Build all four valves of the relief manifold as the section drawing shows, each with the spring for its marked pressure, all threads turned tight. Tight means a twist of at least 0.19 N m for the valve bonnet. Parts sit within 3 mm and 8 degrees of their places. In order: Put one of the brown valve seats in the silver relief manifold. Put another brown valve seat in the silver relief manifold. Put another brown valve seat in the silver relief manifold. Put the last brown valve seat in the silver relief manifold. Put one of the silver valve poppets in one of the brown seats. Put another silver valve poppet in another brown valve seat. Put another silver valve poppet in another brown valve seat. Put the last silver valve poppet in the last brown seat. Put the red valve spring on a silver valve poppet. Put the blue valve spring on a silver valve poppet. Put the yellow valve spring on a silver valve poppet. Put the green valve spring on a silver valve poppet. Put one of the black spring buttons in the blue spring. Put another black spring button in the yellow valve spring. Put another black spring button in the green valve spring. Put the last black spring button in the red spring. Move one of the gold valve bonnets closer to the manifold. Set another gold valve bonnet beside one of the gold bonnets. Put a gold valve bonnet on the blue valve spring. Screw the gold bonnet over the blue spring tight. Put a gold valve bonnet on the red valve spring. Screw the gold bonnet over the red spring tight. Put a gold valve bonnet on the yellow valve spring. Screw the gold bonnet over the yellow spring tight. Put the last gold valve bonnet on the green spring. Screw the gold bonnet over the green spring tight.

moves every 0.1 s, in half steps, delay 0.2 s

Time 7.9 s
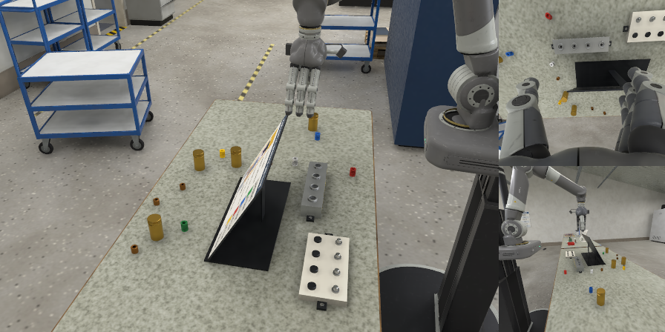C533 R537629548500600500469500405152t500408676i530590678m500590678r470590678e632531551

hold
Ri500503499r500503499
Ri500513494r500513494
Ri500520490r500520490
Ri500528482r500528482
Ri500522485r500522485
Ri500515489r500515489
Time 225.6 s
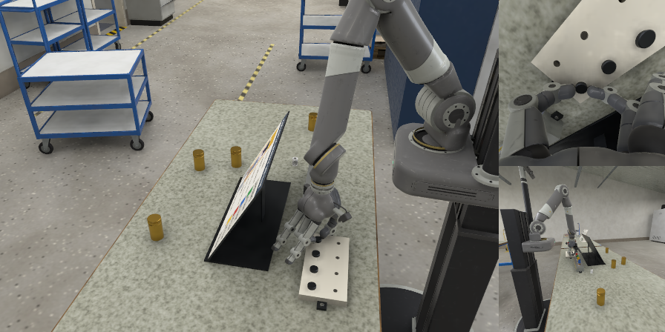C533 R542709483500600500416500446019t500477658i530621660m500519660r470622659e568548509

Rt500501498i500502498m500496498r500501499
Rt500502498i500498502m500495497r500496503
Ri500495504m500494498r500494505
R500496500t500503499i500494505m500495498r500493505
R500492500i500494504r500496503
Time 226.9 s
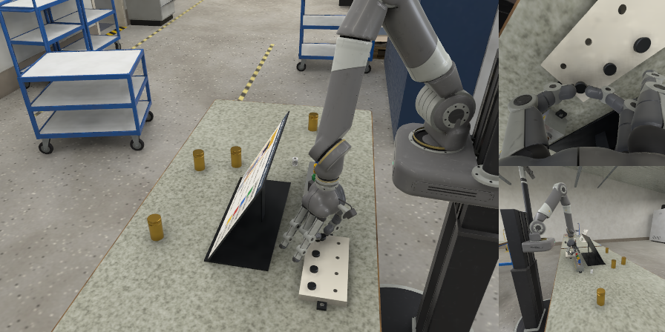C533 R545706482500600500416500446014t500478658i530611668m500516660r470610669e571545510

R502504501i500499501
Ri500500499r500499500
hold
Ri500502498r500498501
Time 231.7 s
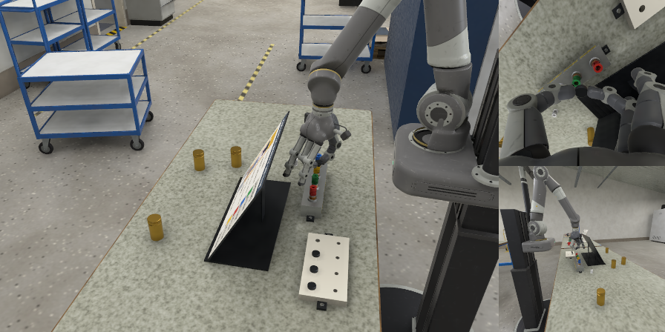C533 R548678535500600499419499441017t500477657i530595676m500518659r470599675e606530527

R516516600501522498500
R514520594503522499500r500498501
R512520574503518499500
R510518554503512499500
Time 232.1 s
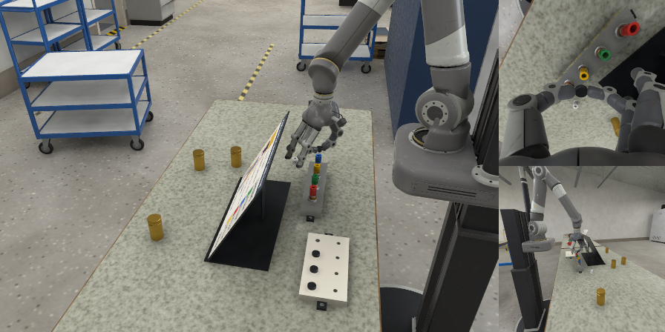C533 R551679555500600499412499453017t500477657i530594676m500518659r470597676e606531533

R505516535
R501512522502502501500
R501508510
R501504505
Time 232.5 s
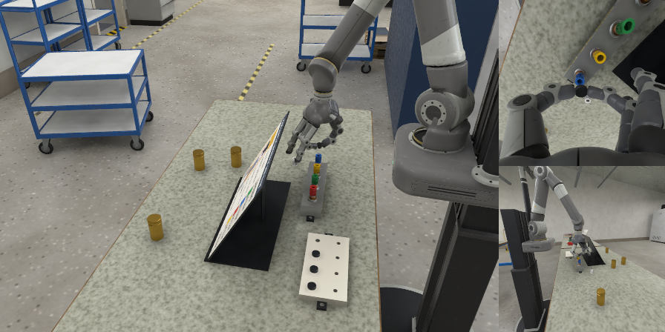C533 R553683568500600499408500461017t500477657i530594676m500518659r470596676e603533540

R501502503
hold
hold
hold
R501506498
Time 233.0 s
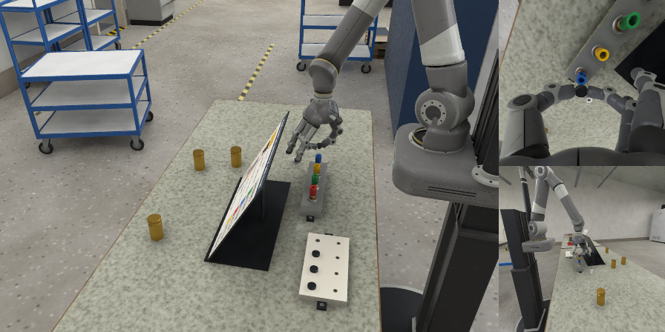C533 R553684570500600500408500462017t500477657i530594676m500518659r470596676e602534542

R501514498
R500520500
R500522500
R500518500
R501514498
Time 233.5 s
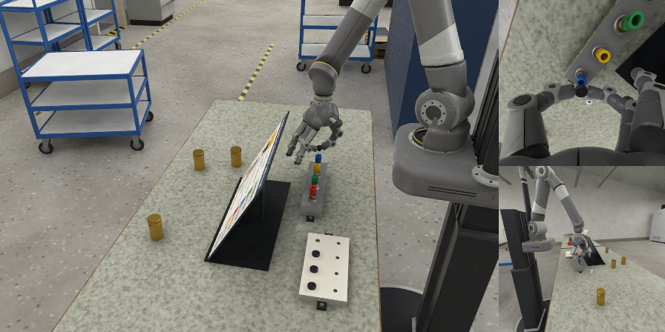C533 R553687569500600500408500462017t500477657i530594676m500518659r470596676e600535544

R500512500
R500512500
R500512500
R500512500
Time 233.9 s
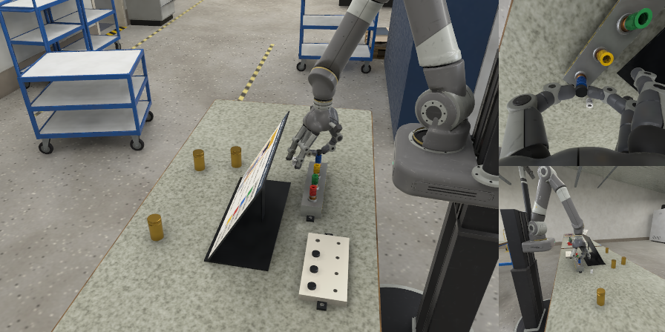C533 R553691569500600500408500462017t500477657i530594676m500518659r470596676e597536546

hold
R500502500
hold
hold
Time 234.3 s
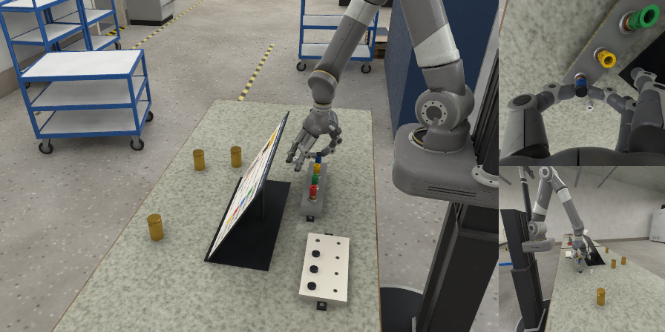C533 R553693569500600500408500462017t500477657i530594676m500518659r470596676e595537547

Rt500503499m500495498r500499500
Rt500501500m500498500
Rt500499500m500501500r500501500
Rt500498500m500502500r500501500
Rt500496500m500503500
Rt500496500m500503500
hold
Rt500499500i500513493m500503500r500513493
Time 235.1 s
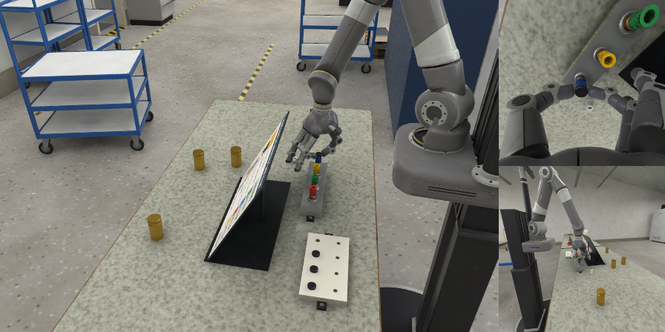C533 R553693569500600500408500462022t500476657i530594676m500520660r470596676e595537547

Ri500520489r500517490
Rr500516490
R500498500t500500501i500515490r500514490
R500486500i500512491r500513490
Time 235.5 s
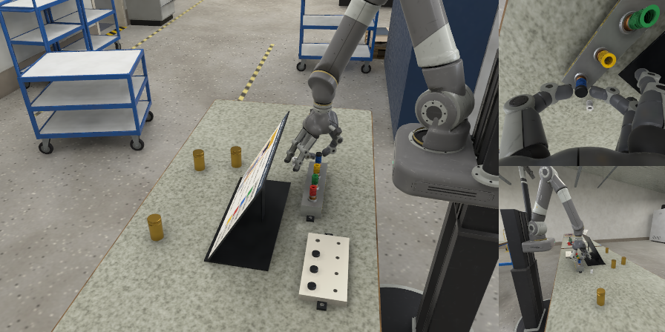C533 R553693569500600500408500462027t500473657i530604671m500523660r470605671e595537547

R499470497i500510492r500511491
R499458490498498499500
R495454476498496499500
R490460450500490500500
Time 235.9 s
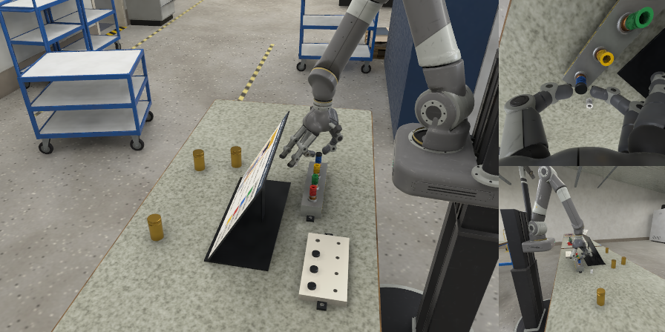C533 R553690569500600500408500462028t500473658i530621660m500524660r470621660e598536545

R484472421500482500500i500501499
R481486403501476498500
R480494396498474499500
R481500394498476499500
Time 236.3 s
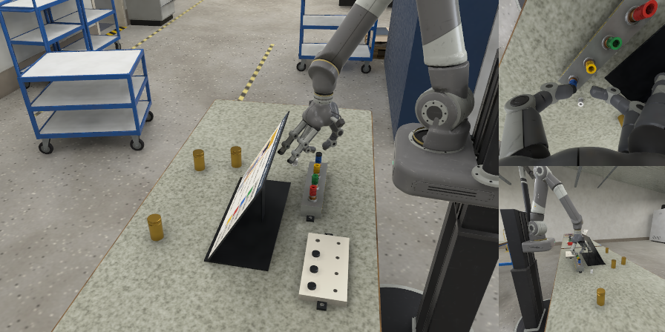C533 R551681558500600500411500454028t500473658i530624657m500524660r470624657e604532536

R481506394500478500500
R482510392499482502500
R484512393497486501500
R486516394
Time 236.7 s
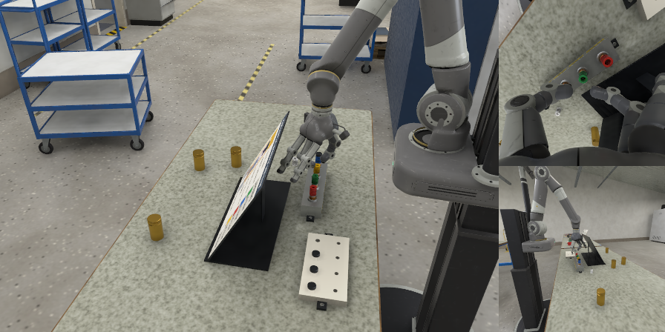C533 R547681535500600501421501438028t500473658i530624657m500524660r470624657e603531529

R486518394497496501500
R486520394497500501500
R486522394497506501500
R488526395500510500500
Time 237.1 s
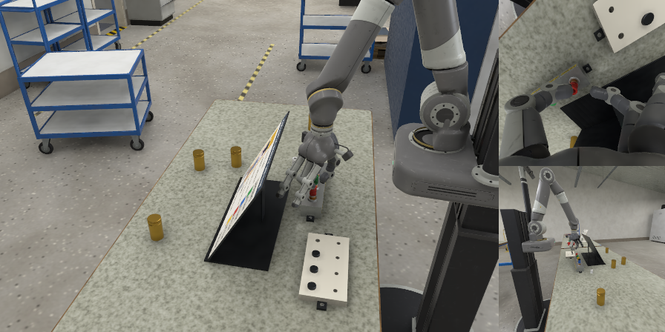C533 R544684511500600501426501433028t500473658i530624657m500524660r470624657e596532524

R488526395500512500500
R488530398497514501500
R489534405497516501500
R491536425499514502500
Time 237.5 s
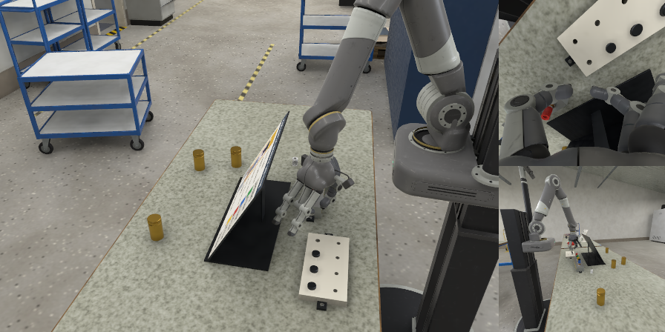C533 R541690487501600501421501438028t500473658i530624657m500524660r470624657e585537516

R494534448499510502500
R497528470
R498520487
R499514495
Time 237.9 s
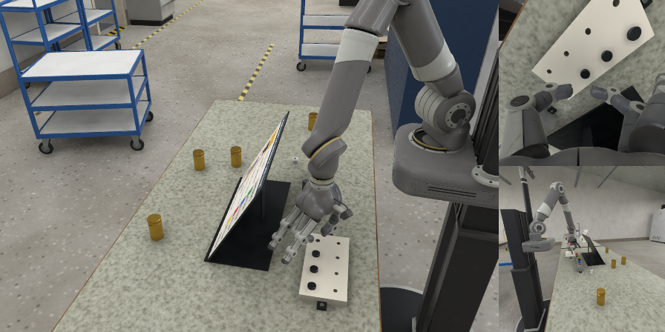C533 R540698470501600501415501447028t500473658i530624657m500524660r470624657e575543504

R499508497
hold
hold
hold
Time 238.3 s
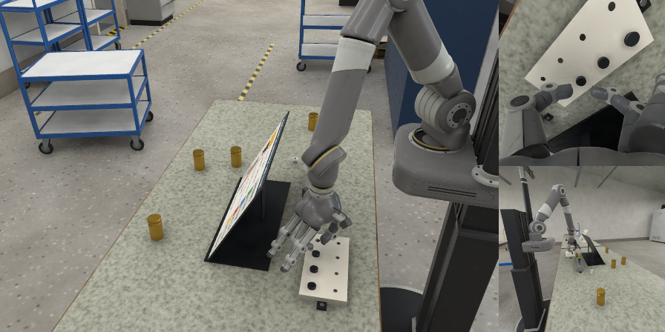C533 R539701468500600500415501447028t500473658i530624657m500524660r470624657e572546502

R501506503
R501512503
R499518502
R499520502
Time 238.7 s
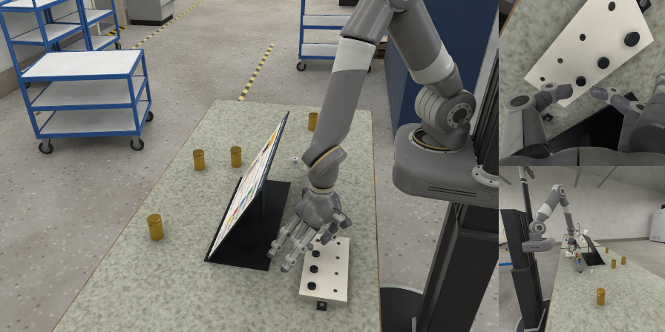C533 R539702468500600500415500447028t500473658i530624657m500524660r470624657e572546502

R499520502
R499518502
R499512502
R500508500
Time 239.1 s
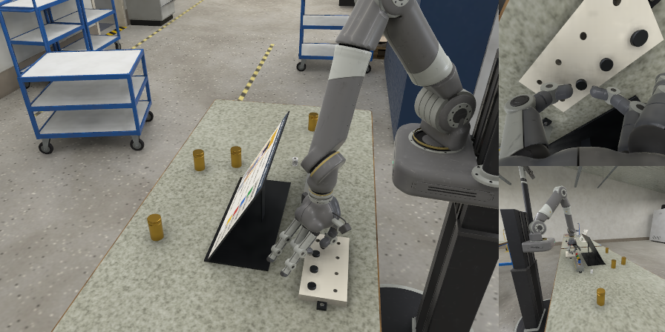C533 R539706468500600500415500447028t500473658i530624657m500524660r470624657e569548500

R501506498
R502504501
hold
R500500500
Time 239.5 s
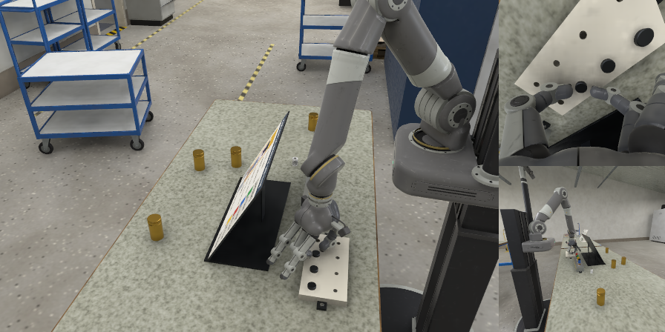C533 R539708468500600500415500447028t500473658i530624657m500524660r470624657e568550499

hold
R500500500500502500500
hold
Rt500505500m500496500
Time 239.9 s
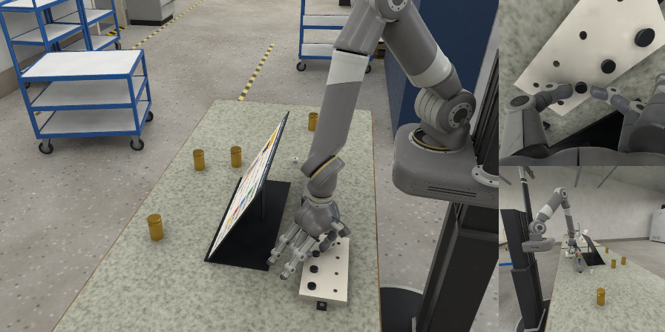C533 R539709468500600500415500447028t500473658i530624657m500524660r470624657e568550499

Rm500495500
Rt500505500
Rt500504500m500495500
Rt500503500m500495500
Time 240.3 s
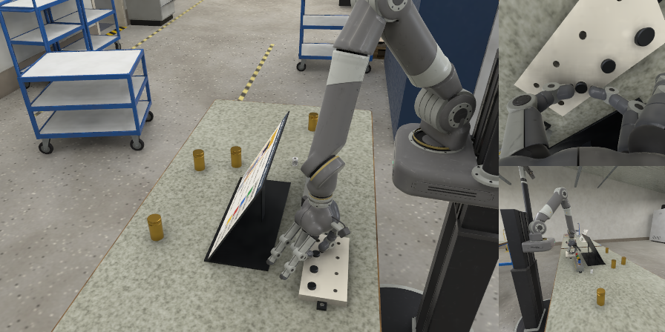C533 R539709468500600500415500448021t500476658i530624657m500521660r470624657e568550499

Rt500503500m500495500
Rt500504499m500495500
Rt500500499i500499501m500498499r500499501
Rt500502498i500494505m500495497r500494505
Ri500493506r500493506
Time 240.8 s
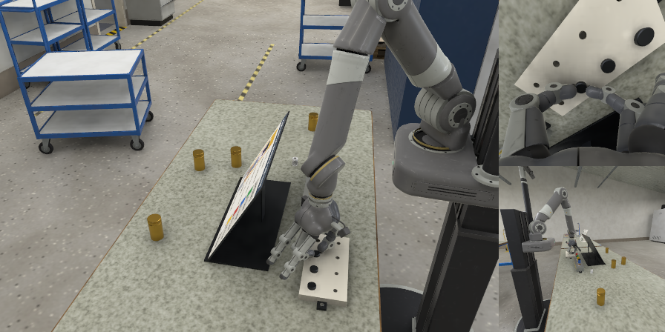C533 R539709468500600500415500448014t500479659i530624657m500517661r470624657e568550499

Rt500504498i500492506m500494498r500492506
R500498500i500492506r500492506
R500494500i500492506m500495498r500492506
R500486500i500492505r500492505
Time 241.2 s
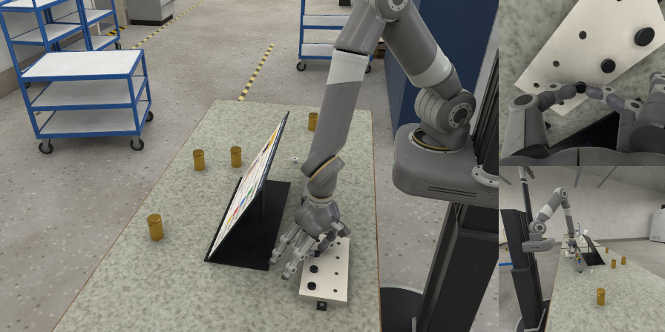C533 R539709468500600500415500448014t500479658i530617663m500516660r470617663e568550499

R503482499i500492505r500492505
R510488499i500492505r500492505
R515494497i500493504r500493504
R516498496i500493504r500494504
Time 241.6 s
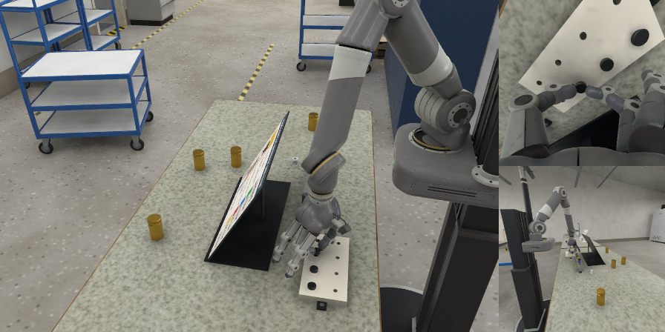C533 R539706468500600500415500448014t500479658i530608669m500516661r470608669e570548500

R514502496
R508504498
R503506499
hold
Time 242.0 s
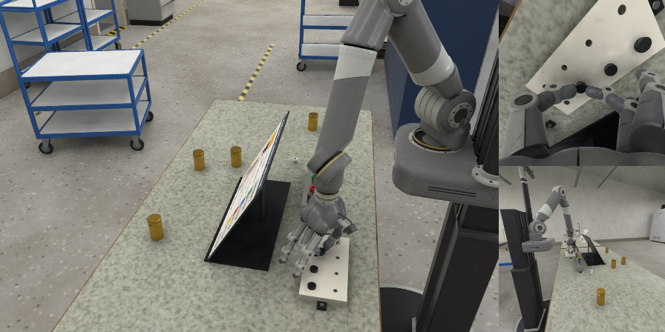C533 R543706468500600500415500448014t500479658i530600673m500516661r470601674e571547499

hold
Rt500503499m500496498
Rt500501499m500498499
Rt500499500m500501500
Rt500498500m500502500
Rt500496500m500504500
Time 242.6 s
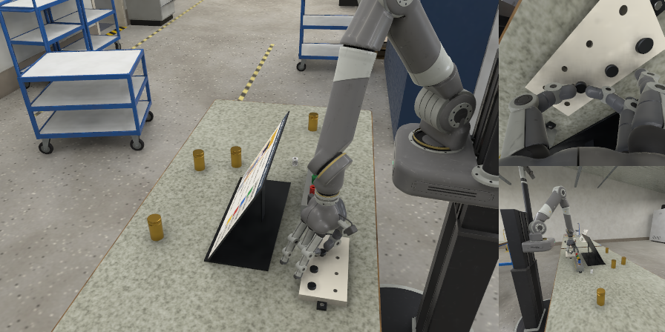C533 R543706468500600500415500448014t500479658i530600674m500516660r470600674e571548498

Rt500494500i500503498m500507500r500503498
Rt500496500i500514492r500513492
Ri500516490r500516490
Ri500516490m500502500r500516489
Ri500512491r500513490
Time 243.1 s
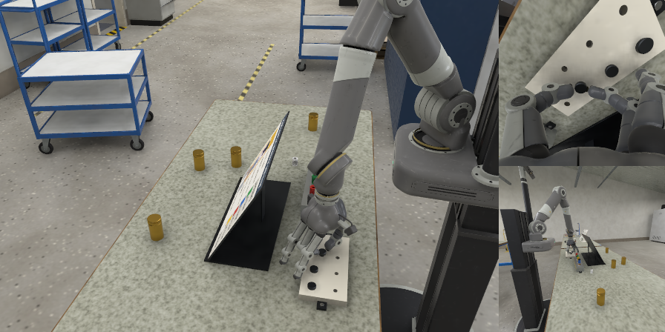C533 R543706468500600500415500448025t500474658i530604672m500522660r470604672e571548498

Ri500509493
R502506501r500506495
R503512499i500504496
R503512499i500502498
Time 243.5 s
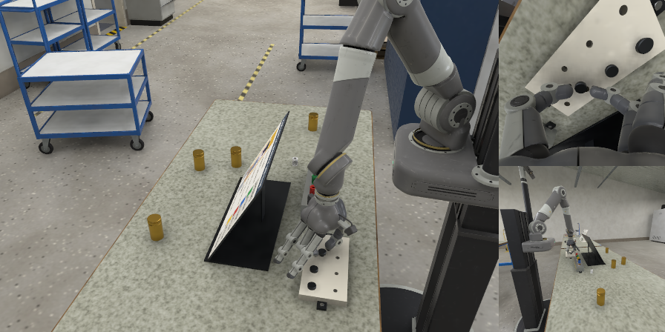C533 R543706468500600500415500448027t500473658i530621660m500524660r470622660e571548498

R500508500i500502498
Ri500504497
hold
Ri500502498
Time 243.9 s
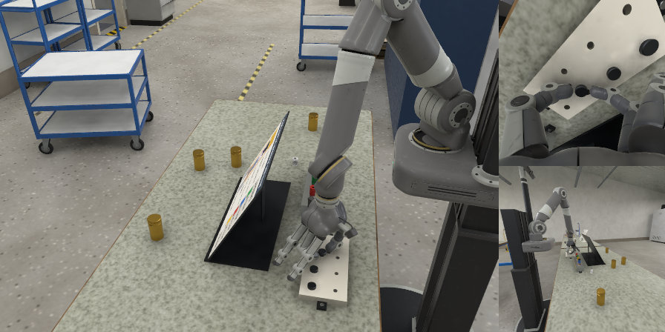C533 R543709467500600500415500448028t500473658i530622659m500524660r470625657e570549497

hold
Rt500505500m500495500
hold
Rt500505500m500495500
Rt500504500m500495500
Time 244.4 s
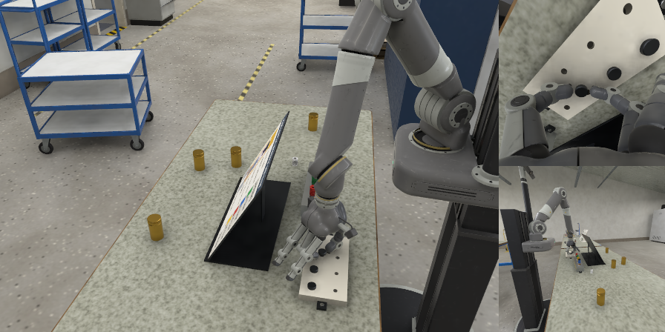C533 R543709468500600500415500448026t500474658i530625657m500523660r470625657e570549497

Rt500499499m500498499
Rt500501498i500496503m500495497r500498502
R500502500t500503497i500493506m500493496r500494505
Ri500493506m500493496r500491508
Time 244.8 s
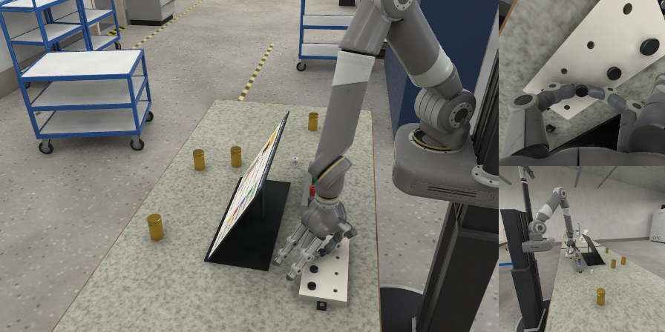C533 R543709468500600500415500448019t500477659i530625657m500519661r470625657e570549497

R500498500t500505498i500492506m500493497r500491507
R501490503i500492506m500493497r500492506
R499482509i500492506r500492506
R499472525500498500500i500492505r500492505
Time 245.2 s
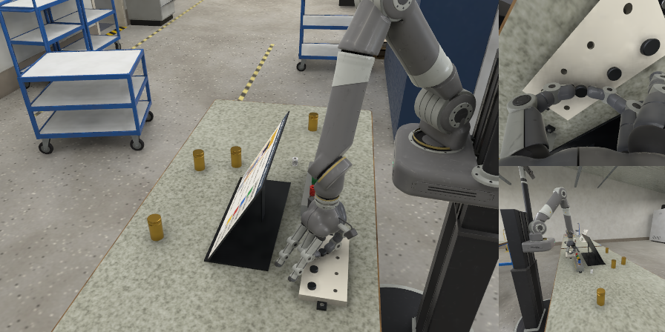C533 R543709468500600500415500448018t500477657i530617663m500518659r470617664e569549497

R501464542500494500500i500492505r500492505
R502456564500492500500i500492505r500495503
R502450580500490500500i500492505r500494503
R502448587500488500500i500492504
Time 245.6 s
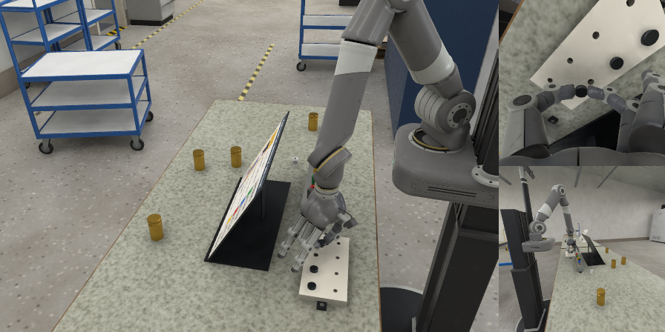C533 R543703473500600500416500446017t500478657i530607670m500518659r470607671e574545503

R503450590501490498500
R503452590501492498500r500495502
R505454589501492498500i500496501r500495502
R508456593
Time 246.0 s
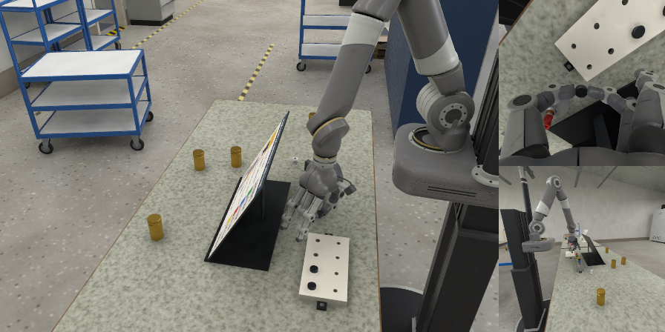C533 R543693489499600500420499440017t500478657i530599675m500518660r470601673e585537518

R510462594r500496502
R511470595500502500500
R514478599500504500500
R515490601501508498500
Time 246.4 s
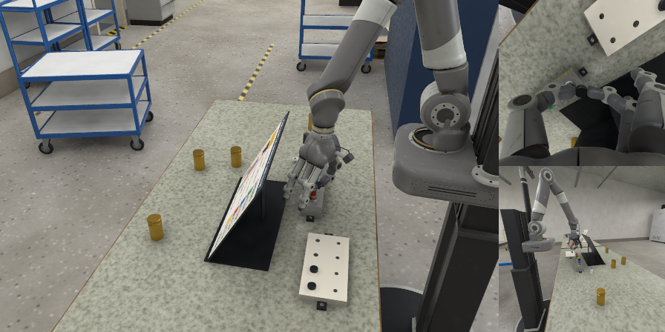C533 R545682512500600500423500437017t500478657i530594676m500518660r470596675e600532524

R515500601501510498500
R512508598503510499500
R512514590503510499500
R511516572503508499500
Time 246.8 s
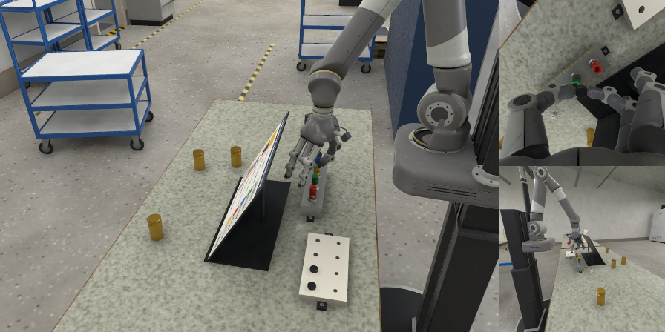C533 R548679534500600499419499441017t500478657i530594676m500518660r470594677e606530528

R508514553503506499500
R504510533
R502508520
R503508511
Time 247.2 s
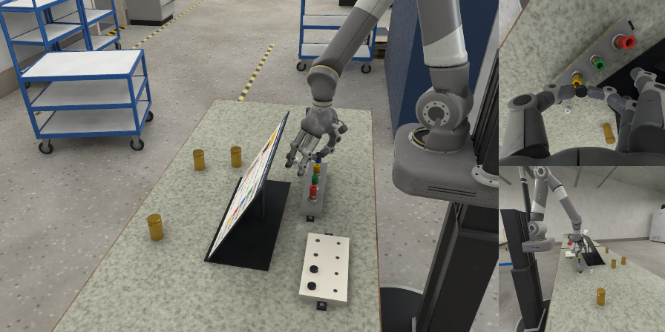C533 R550682549500600499416500445017t500478657i530594676m500518660r470594677e603532534

R501506505
hold
hold
R498506499
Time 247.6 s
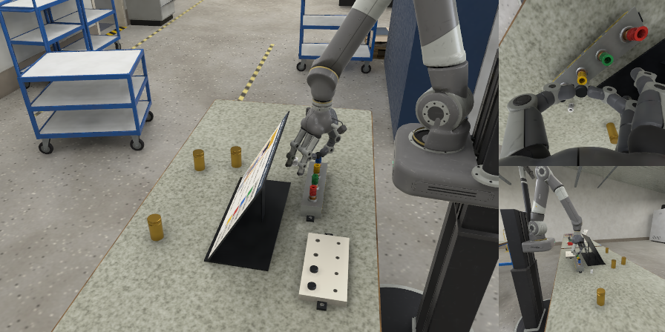C533 R550684554500600500416500446017t500478657i530594676m500518660r470594677e601532536

R498512499
R498518499
R499522497e484508523
R501520498499500502500e487508522
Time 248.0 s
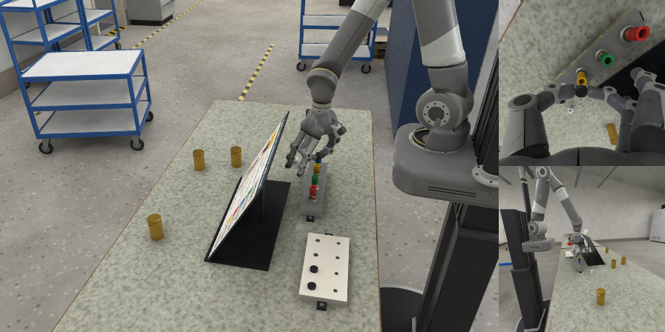C533 R550685554500600500416500446017t500478657i530594676m500518660r470594677e600533537

R500516500e488506512
R500512500e490506506
R500510500
R500512500
